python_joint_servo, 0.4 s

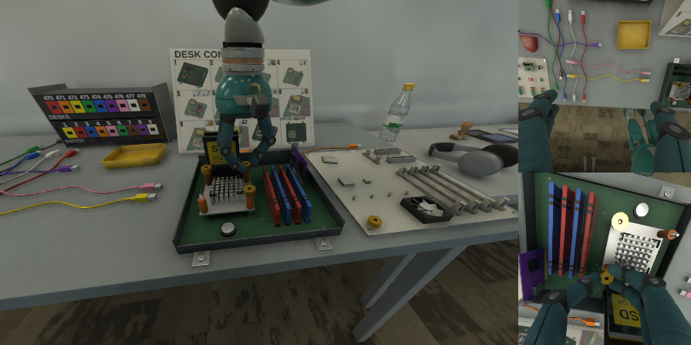R joints 96 36 -84 88 89 -78 -33, 485 -31 73, 1 0 -100, -24 97 0, 8, tips 0 -13 145, 12 13 146, -12 13 147. L joints 99 77 -62 80 -81 107 -62, 511 371 313, 0 1 -100, 0 -100 -1, 126, tips 0 75 145, 12 -74 147, -12 -74 147. Torso joints 467. Base. Head -8 33. Camera 196 -13 235, 83 -12 -54, -14 -99 0
right.servo_j([1.677, 0.628, -1.458, 1.528, 1.554, -1.364, -0.568])
right.gripper.move(0.008)
right.move_thumb(0.000, -0.013, 0.145)
right.move_index(0.012, 0.013, 0.146)
right.move_middle(-0.012, 0.013, 0.147)
left.servo_j([1.720, 1.338, -1.085, 1.391, -1.407, 1.870, -1.089])
left.gripper.move(0.126)
left.move_thumb(0.000, 0.075, 0.145)
left.move_index(0.012, -0.074, 0.147)
left.move_middle(-0.012, -0.074, 0.147)
torso.move(0.467)
base.move(0.000, 0.000, 0.000)
head.move(-0.141, 0.575)

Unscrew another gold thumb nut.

right.servo_j([1.681, 0.619, -1.462, 1.515, 1.559, -1.367, -1.482])
right.gripper.move(0.000)
right.move_thumb(0.000, -0.002, 0.140)
right.move_index(0.012, 0.005, 0.143)
right.move_middle(-0.012, 0.002, 0.143)
left.servo_j([1.718, 1.338, -1.086, 1.391, -1.407, 1.869, -1.089])
